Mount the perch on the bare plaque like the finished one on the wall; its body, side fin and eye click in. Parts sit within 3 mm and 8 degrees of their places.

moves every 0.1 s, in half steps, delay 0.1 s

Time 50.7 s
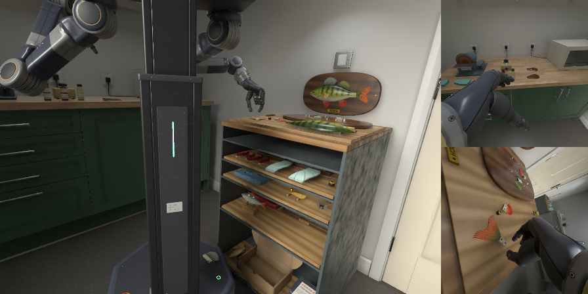C515 R541520503496594466599499487013t515527624i515567626m507544574r490540566l479539559e442478502 L351462503523576560580521444096t515512623i521394624m504394625r487393622l472396602e343497424

R501500498
hold
hold
R509514497500502500500
R518528495498506499500
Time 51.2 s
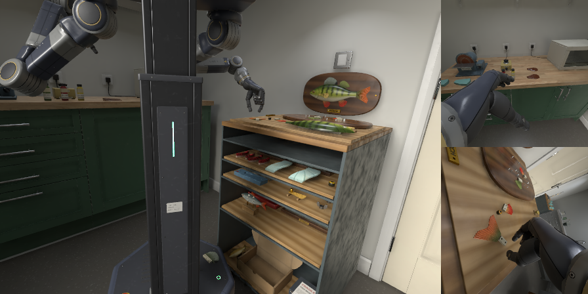C515 R541521503495594466599500487013t515527624i515567626m507544574r490540566l479539559e443478503 L351462503523576560580521444096t515512623i521394624m504394625r487393622l472396602e343497424

R521538495498506499500
R519540496500504500500
R511530498
R504520498
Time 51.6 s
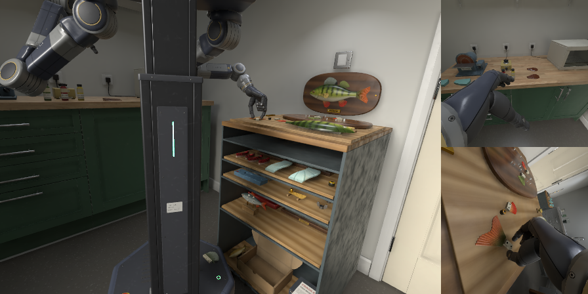C515 R545529502494594466599500483013t515527624i515567626m507544574r490540566l479539559e446482505 L351462503523576560580521444096t515512623i521394624m504394625r487393622l472396602e343497424

R501510498
hold
Rt501505500i501495500
Ri501494500
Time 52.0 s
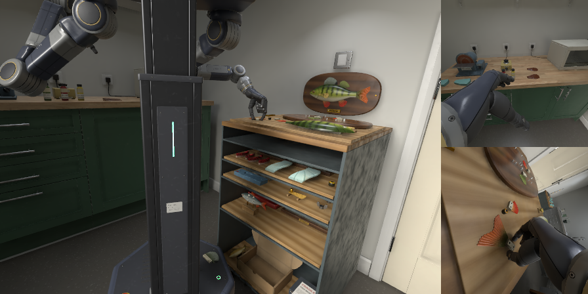C515 R545530502495594466599499483013t514527624i515567626m507544574r490540566l479539559e446483504 L351462503523576560580521444096t515512623i521394624m504394625r487393622l472396602e343497424

Ri501494500
Rt500504500i501492499
Rt500504500i501492499
Rt500504500i501492499
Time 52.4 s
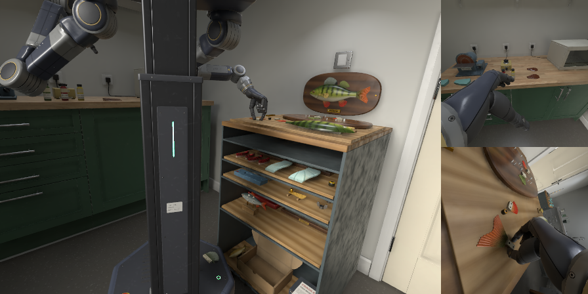C515 R545530502495594466599499483006t515532624i515563626m507544574r490540566l479539559e446483504 L351462503523576560580521444096t515512623i521394624m504394625r487393622l472396602e343497424

Rt500504500i501493500
Rt500501500i500496500
Rt500505498i501492497
Rt501511496i502488495m500500497r500500497l500500498
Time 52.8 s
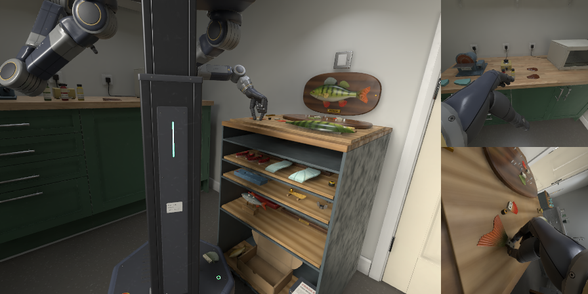C515 R545530502495594466599499483003t515534625i515560627m507544574r490540566l479539559e446483504 L351462503523576560580521444096t515512623i521394624m504394625r487393622l472396602e343497424

Rt502515495i503484494l501500497
Rt502513495m500500497r500500497
Rm500500497r500500497l501501497
Rm500500497r500500497
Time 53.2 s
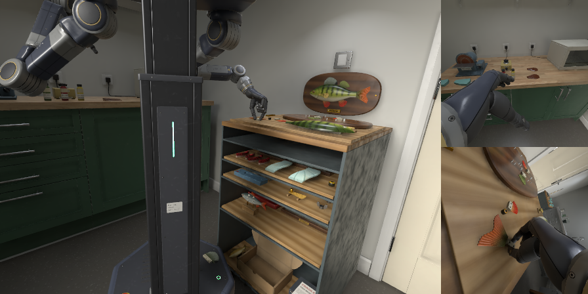C515 R545530502495594466599499483001t515536624i516560626m507544571r490540563l479539556e446483504 L351462503523576560580521444096t515512623i521394624m504394625r487393622l472396602e343497424

Rt501512496m500500497l500500498
Rm500500497r500500497l500500498
hold
R500494500m500500497r500501497l500501498
R502476501
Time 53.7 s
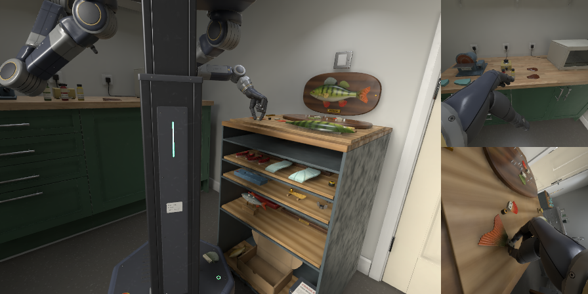C515 R545530502495594466599499483001t515536623i516559626m507544567r490540559l479540553e446483504 L351462503523576560580521444096t515512623i521394624m504394625r487393622l472396602e343497424

R518458505502494501500t501511497i502487495m500500497l500501498e510480528
R543448512502484501500t501506498i501491497m500501498r500501499
R569456522500476500500t501505499i501493498r500502499
R593476531500466500500m500500501r500501500l500500501
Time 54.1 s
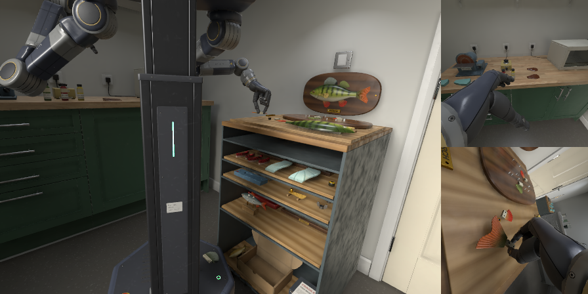C515 R551521504497594466600500491002t515534624i516558625m507545563r490542557l478541551e449480510 L351462503523576560580521444096t515512623i521394624m504394625r487393622l472396602e343497424

R606492535500460500500t501508498i501492498e585500567
R611498536500458500500t501510497i501491497m499500500l500501500e591500561
R612500537501458498500t501511497i501489496r499501499e598504551
R612500537501458498500t502513496i502488495m500501499e605506541
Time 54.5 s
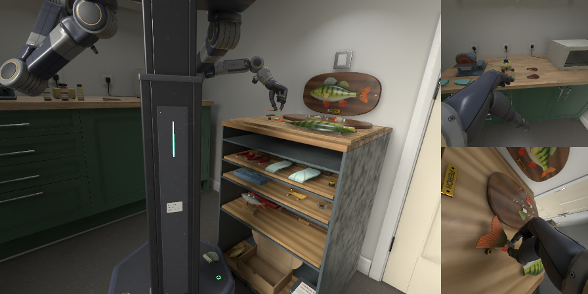C515 R574519513506594466598501520002t515534624i516559626m506545564r490542557l478541552e467480525 L351462504523576560580521444096t515512623i521394624m504394625r487393622l472396602e343497424

R610500538501458498500t501514496i502487495e609506532
R610500538503456499500t502515495i503486495e610504523
R606502535503458499500i502486495m500500499e609500513
R600504534503460499500e603498504
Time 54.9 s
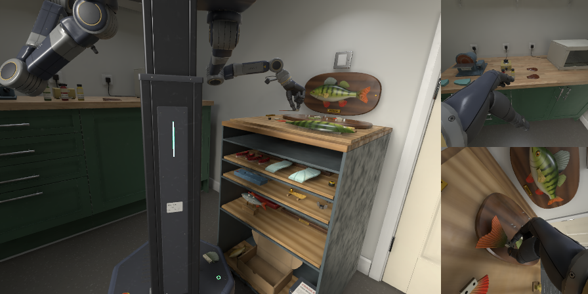C515 R599518521517594470587501550002t515535624i516558625m507545563r490543556l478542551e491481532 L351461503523576560580521444096t515512623i521394624m504394625r487393622l472396602e343497424

R580508527503468499500t502514496e582500497
R550512519501480498500e549502495
R525512512501488498500
R511506505t502512496i502488496
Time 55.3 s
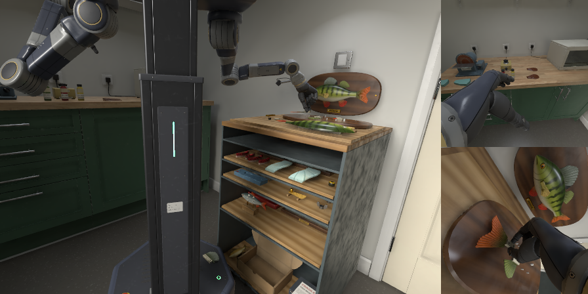C515 R614521526522594473575501566002t515535624i516559625m507545563r490543556l478542551e510480533 L351461503523576560580521444096t515512623i521394624m504394625r487393622l472396602e343497424

R503502502503498499500t501507498i501492498
Rt501506498i501494498m500500501
R499500497i501493498m500499502r500499501l501499501
hold
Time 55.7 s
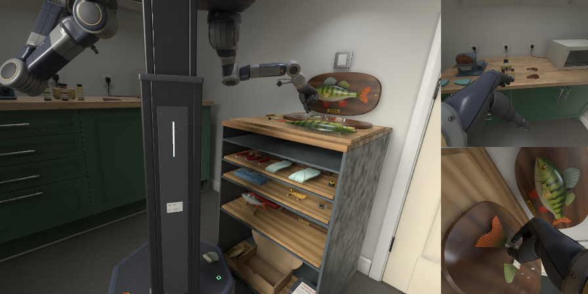C515 R615521527523594475574500567003t515534624i516559626m507545563r490543556l478542551e511481532 L351462503523576560580521444096t515512623i521394624m504394625r487393622l472396602e343497424

hold
hold
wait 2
R498498496
hold
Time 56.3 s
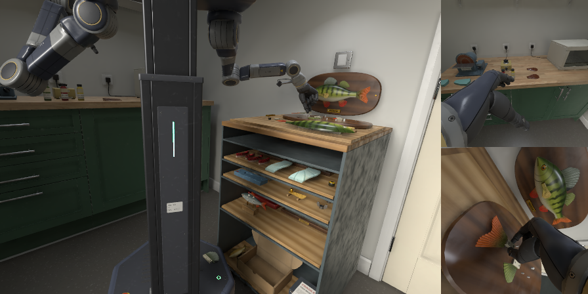C515 R615521527523594475574500567002t515534624i516559626m507544564r490542557l478541552e511481532 L351462503523576560580521444096t515512623i521394624m504394625r487393622l472396602e343497424

hold
hold
R501500498504500501500
R501502498507500500500
R502504497509500501500
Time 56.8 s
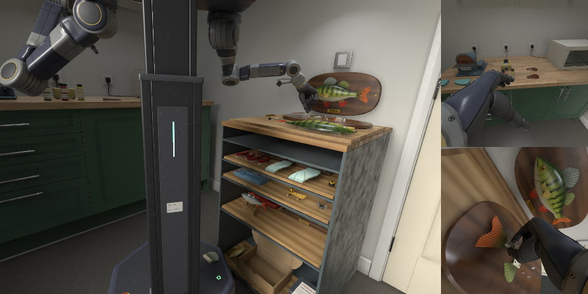C515 R615521527523594476574499567002t515534624i516559626m507544564r490542557l478541552e511481532 L351462504523576560580521444096t515512623i521394624m504394625r487393622l472396602e343497424

R501504496509500501500
R501504496509500501500
R501504498509500501500
R501506498
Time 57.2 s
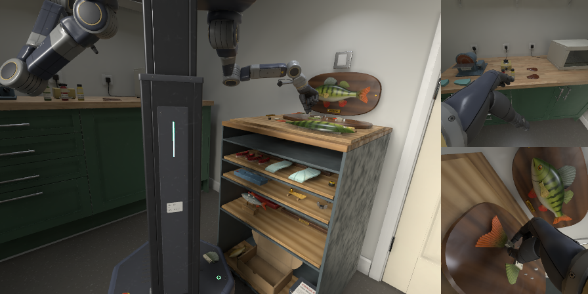C515 R615522527522596482574495567002t515534624i516559626m507544564r490542557l478541552e512481532 L351462503523576560580521444096t515512623i521394624m504394625r487393622l472396602e343497424

R499510497
R499514497
R499514497
R499508497
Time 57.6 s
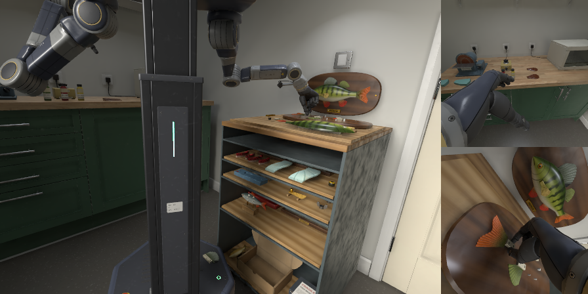C515 R615524527522596484574494567002t515534624i516559626m507544564r490542557l478541552e512482531 L351462503523576560580521444096t515512623i521394624m504394625r487393622l472396602e343497424

hold
Rm500500501
Rt501507498i502491497
Rt501509498i502490497m500501499
Rt501510497i502488496r500501499l500501499
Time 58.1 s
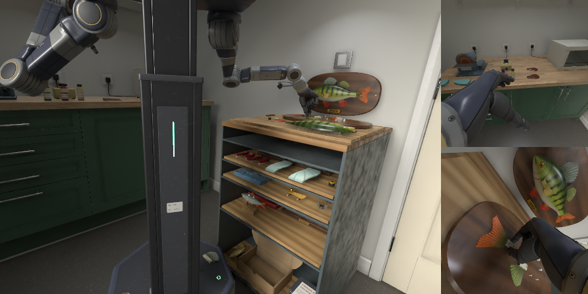C515 R615525527522596484574494567002t515535624i516559626m507544565r490542557l478541552e512483531 L351462503523576560580521444096t515512623i521394624m504394625r487393622l472396602e343497424

Rt501506498i501493498m500500499
Rt500501500i500499500m500499501r500499500l500499500
Rt500498500i500501500r500499501l500499501
Rt500497500i499503500
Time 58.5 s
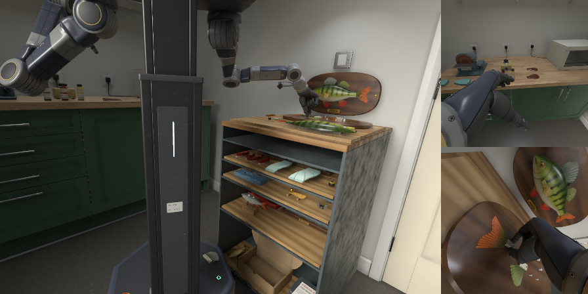C515 R615525527522596484574494567002t515535624i516560626m507544564r490542557l478541552e512483531 L351462503523576560580521444096t515512623i521394624m504394625r487393622l472396602e343497424

Rt500495500i499503499
Rt500494500i499505499m500500502r500500501l501500501
Rt501493501m500498503r500500503l500500503
Rt501492501m500498504r500500504
